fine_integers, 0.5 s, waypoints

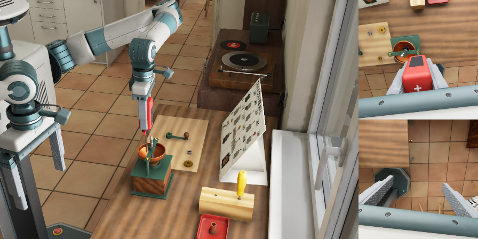R 448 -358 461, 0 0 -100, 0 -100 0, 128. L 470 136 337, 0 0 -100, 21 -98 0, 42. Base. Camera 987 -892 1080, -30 79 -54, 93 36 1
44797,-35772,46081,-31400,6,23,12800,47017,13611,33709,-31236,-3331,-49,4182,0,0,0

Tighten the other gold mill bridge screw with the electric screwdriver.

44814,-35781,46052,-31402,14,16,12800,46910,13560,31672,-31206,-3325,-224,2776,0,2,3
